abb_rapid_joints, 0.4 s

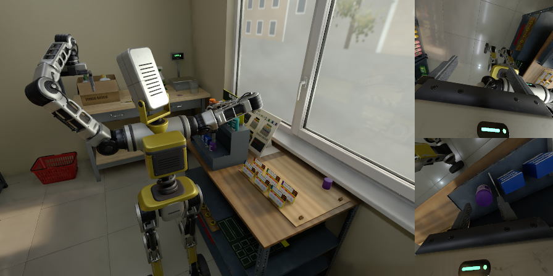R joints 34 114 -47 136 -84 69 -41, 246 -387 184, 0 -1 -100, 95 -32 1, 58. L joints 8 146 26 86 -29 115 -159, 271 299 584, 0 0 -100, 0 -100 0, 110. Torso joints 467. Base. Camera -896 171 874, 80 -36 -48, -42 -91 0
T_ROB_R: MoveAbsJ [33.9,113.6,-47.1,136.4,-84.4,68.9,-41.4], vmax, fine, tool0;
T_ROB_R: g_MoveTo 57.8;
T_ROB_L: MoveAbsJ [8.0,146.4,26.2,85.6,-28.5,115.5,-159.0], vmax, fine, tool0;
T_ROB_L: g_MoveTo 110.0;
Set_torso [466.6];
Set_base [0.0,0.0,0.0];

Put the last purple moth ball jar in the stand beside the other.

T_ROB_R: MoveAbsJ [34.6,114.2,-46.1,136.4,-82.8,69.9,-42.1], vmax, fine, tool0;
T_ROB_L: MoveAbsJ [8.1,146.3,26.2,85.6,-28.5,115.5,-159.0], vmax, fine, tool0;
Set_base [-0.5,0.0,0.0];
